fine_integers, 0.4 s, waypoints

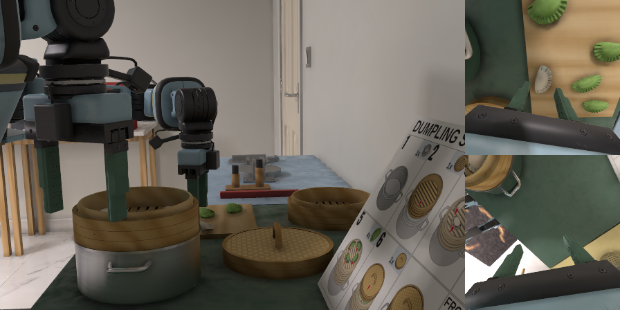R 497 -251 196, 0 1 -100, 96 -29 0, 81. L 491 262 66, -1 0 -100, 5 100 0, 49. Base. Camera 760 -767 335, -18 97 -15, 98 18 -2
49672,-25082,19638,-25120,-18716,-74,8097,49125,26193,6565,-758,-31351,-3,4857,0,0,0

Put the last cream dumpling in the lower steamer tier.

49619,-25094,19606,-25248,-18805,-36,8097,49146,26372,6309,-772,-31377,-42,4857,29,58,-8
